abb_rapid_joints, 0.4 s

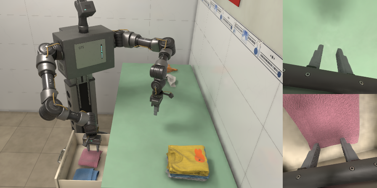R joints 61 22 -111 90 -57 -23 16, 397 -162 653, -5 3 -100, -66 -75 1, 51. L joints 95 26 -112 90 -70 5 8, 558 227 903, 0 0 -100, 56 -83 -1, 32. Torso joints 757. Base. Camera 1519 -639 1838, -67 52 -53, 59 80 3
T_ROB_R: MoveAbsJ [61.0,21.7,-111.0,89.5,-56.7,-23.2,16.4], vmax, fine, tool0;
T_ROB_R: g_MoveTo 50.5;
T_ROB_L: MoveAbsJ [95.5,26.3,-112.2,90.0,-70.5,4.9,8.0], vmax, fine, tool0;
T_ROB_L: g_MoveTo 32.3;
Set_torso [756.9];
Set_base [0.0,0.0,0.0];

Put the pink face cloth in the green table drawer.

T_ROB_R: MoveAbsJ [60.3,21.7,-111.2,88.7,-55.6,-23.8,15.4], vmax, fine, tool0;
T_ROB_L: MoveAbsJ [95.5,26.3,-112.2,89.9,-70.5,4.9,7.9], vmax, fine, tool0;
